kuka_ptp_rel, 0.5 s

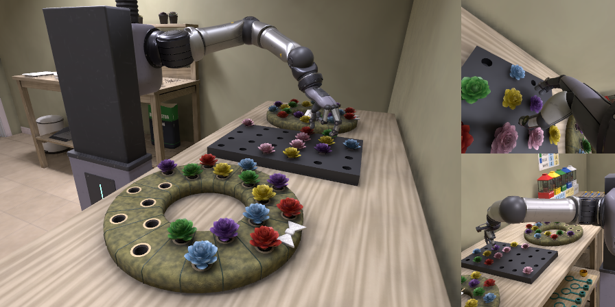R joints 105 28 -84 108 93 -38 -20, 79 -626 944, -1 1 -100, -53 -85 0, 59, tips 13 4 104, 20 76 106, 5 75 105, -8 34 55. Torso joints 768. Base. Camera -698 -695 1177, 84 38 -39, 41 -91 1

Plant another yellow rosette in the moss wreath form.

PTP_REL {A1 -1.47, A2 -0.25, A3 1.44, A4 -3.00, A5 -3.31, A6 0.49, A7 6.12}
GRIP(59.4)
